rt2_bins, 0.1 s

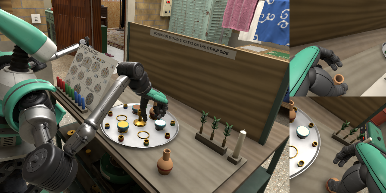R 408 -464 208, 0 0 -100, 98 -19 0, 36, tips 15 21 124, 23 72 125, 6 73 125, -10 40 66, -22 39 59. L 656 274 129, -24 -73 -64, -95 31 0, 37, tips 15 -21 124, 24 -73 125, 7 -73 125, -10 -40 66, -21 -39 60. Base. Camera -71 -927 620, 61 65 -45, 75 -66 7

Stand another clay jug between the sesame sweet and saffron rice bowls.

0 128 128 128 128 128 128 159 128 128 128 128 128 128 128 128 128 128 128 128 128 128 128 128 128 125 128 128 128 155 128 128 128 128 128 128 128 128 128 128 128 128 128 128 128 128 128 128
